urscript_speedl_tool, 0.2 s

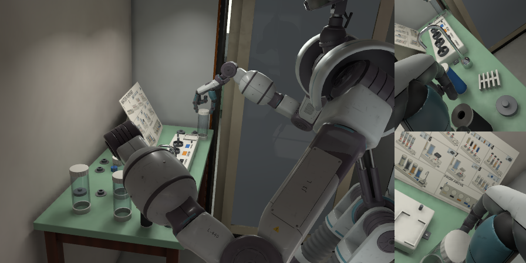R 64 496 1688, 0 100 0, -98 0 18, 34, tips 22 21 153, 22 94 155, 8 56 78. L -129 549 907, 0 100 0, -17 0 -99, 30, tips 24 -23 135, 24 -93 137, 9 -54 92. Base. Camera 663, 2 34 94, 100 -6 0

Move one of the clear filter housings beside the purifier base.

speedl(in_tool([0.003, 0.000, 0.017, 0.00, 0.00, 0.00]), a=5) # right
rq_move(216) # right
set_thumb([0.000, 0.000, 0.000]) # right
set_index([0.000, 0.000, 0.000]) # right
set_middle([0.000, 0.000, 0.000]) # right
speedl(in_tool([0.000, 0.000, 0.000, 0.00, 0.00, 0.00]), a=5) # left
rq_move(189) # left
set_thumb([0.000, 0.000, 0.000]) # left
set_index([0.000, 0.000, 0.000]) # left
set_middle([0.000, 0.000, 0.000]) # left
set_base([0.000, 0.000, 0.00])
